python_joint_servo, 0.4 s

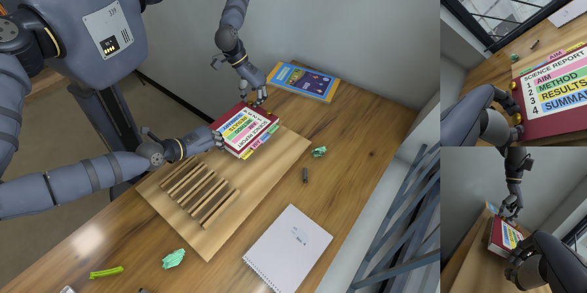R joints 64 52 -99 115 -144 5 -153, 444 -28 46, 20 46 -87, 34 80 50, 8, tips 15 35 124, 21 58 125, 4 58 125, -12 59 122, -28 61 109. L joints 88 56 -110 128 37 -69 89, 472 192 70, -1 -1 -100, -100 -3 1, 23, tips 15 -27 124, 23 -66 126, 6 -66 125, -10 -40 65, -21 -39 59. Torso joints 708. Camera 714 -415 630, -33 53 -78, 87 50 -3
right.servo_j([1.116, 0.910, -1.723, 2.015, -2.521, 0.087, -2.674])
right.gripper.move(0.008)
right.move_thumb(0.015, 0.035, 0.124)
right.move_index(0.021, 0.058, 0.125)
right.move_middle(0.004, 0.058, 0.125)
right.move_ring(-0.012, 0.059, 0.122)
right.move_little(-0.028, 0.061, 0.109)
left.servo_j([1.536, 0.969, -1.912, 2.236, 0.651, -1.206, 1.560])
left.gripper.move(0.023)
left.move_thumb(0.015, -0.027, 0.124)
left.move_index(0.023, -0.066, 0.126)
left.move_middle(0.006, -0.066, 0.125)
left.move_ring(-0.010, -0.040, 0.065)
left.move_little(-0.021, -0.039, 0.059)
torso.move(0.708)

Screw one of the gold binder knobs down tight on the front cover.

right.servo_j([1.124, 0.909, -1.728, 2.017, -2.517, 0.089, -2.672])
right.move_little(-0.028, 0.061, 0.110)
left.servo_j([1.457, 0.676, -1.786, 2.079, 0.893, -1.822, 2.330])
left.gripper.move(0.015)
left.move_thumb(0.015, -0.032, 0.124)
left.move_index(0.024, -0.060, 0.126)
left.move_middle(0.006, -0.062, 0.125)
left.move_ring(-0.010, -0.040, 0.066)
left.move_little(-0.021, -0.039, 0.060)
torso.move(0.706)
